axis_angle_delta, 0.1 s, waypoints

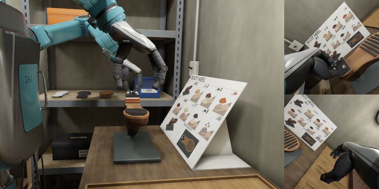R 414 -230 267, 0 0 -100, 100 -10 0, 69, tips 15 5 124, 21 89 126, 4 89 125. L 471 133 200, -1 0 -100, -100 7 1, 8, tips 16 -34 125, 24 -57 125, 6 -56 125. Base. Camera 307 -702 314, 24 96 -15, 97 -24 2

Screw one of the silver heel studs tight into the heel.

right position: 0.1 0.0 0.0; rotation: -0.13 0.39 0.91 0.6; gripper: 7.0; thumb: 0.1 0.0 0.0; index: 0.0 0.0 0.0; middle: 0.0 -0.1 0.0
left position: 0.0 -0.1 -0.2; rotation: -0.01 -0.01 -1.00 49.8; gripper: 0.0; thumb: -0.1 -1.1 -0.3; index: -0.1 0.5 -0.2; middle: 0.0 0.4 -0.2
base: 0.0 0.0 0.0
